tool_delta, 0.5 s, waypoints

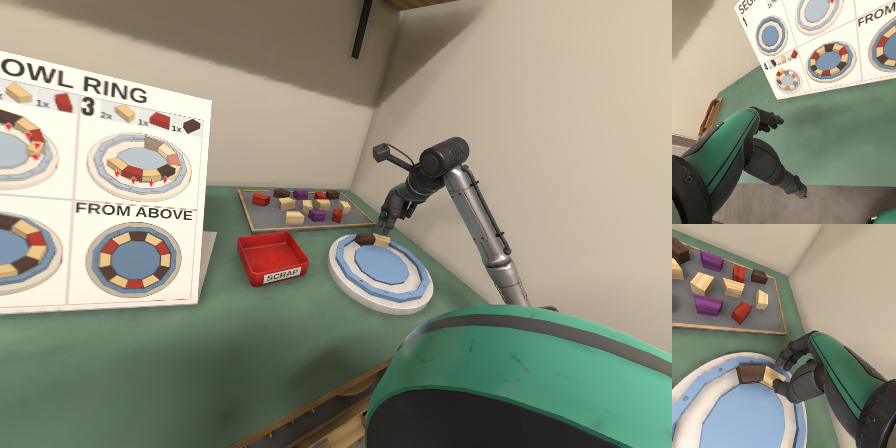R 188 239 481, -3 100 -5, 11 5 99, 19, tips 15 30 124, 24 64 126, 6 64 125, -10 41 64, -22 40 58. L -321 191 -25, 0 100 0, 78 0 -63, 96, tips 15 12 123, 21 -106 124, 4 -106 125, -13 -107 122, -28 -104 102. Base. Head -52 18. Camera 315, 12 48 87, 97 -25 0

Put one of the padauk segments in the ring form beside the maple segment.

R591591487494511555536t500483500i500518500m500518500r500499502l500500500 L500500500500500500500 B500500500
